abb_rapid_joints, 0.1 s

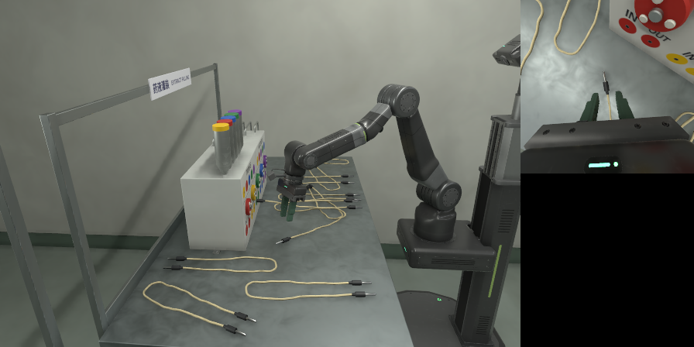R joints -28 38 68 2 62 -10, 624 231 101, 18 12 -98, 60 -80 1, 30. Torso joints 341. Base. Camera 523 1344 686, 15 -92 -36, -99 -15 -5
MoveAbsJ [-27.8,38.0,68.1,1.7,61.5,-9.8], vmax, fine, tool0;
g_MoveTo 30.3;
Set_torso [340.7];
Set_base [0.0,0.0,0.0];

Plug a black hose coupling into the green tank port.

MoveAbsJ [-28.2,40.5,68.1,2.1,59.6,-11.0], vmax, fine, tool0;
Set_base [-0.1,0.0,0.0];
